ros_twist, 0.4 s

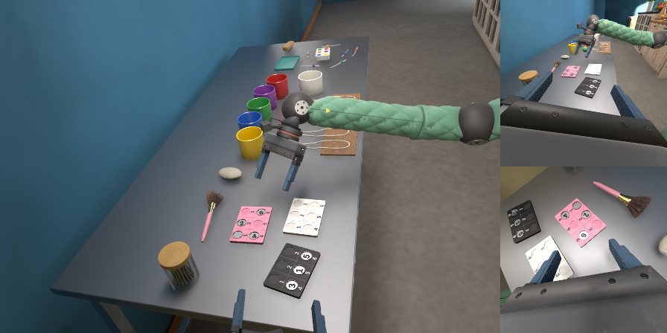R 1038 -56 78, 25 63 -74, 93 -37 0, 90. L 868 356 180, 34 -93 -16, -91 -28 -30, 110. Camera 694 653 705, 40 -71 -58, -91 -37 -18

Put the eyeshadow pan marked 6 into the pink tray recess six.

right_twist: {linear: {x: -0.033, y: -0.078, z: 0.041}, angular: {x: 0.00, y: 0.00, z: 0.00}}
right_gripper: {position: 0.090}
left_twist: {linear: {x: 0.001, y: 0.000, z: 0.000}, angular: {x: 0.00, y: 0.00, z: 0.00}}
left_gripper: {position: 0.110}
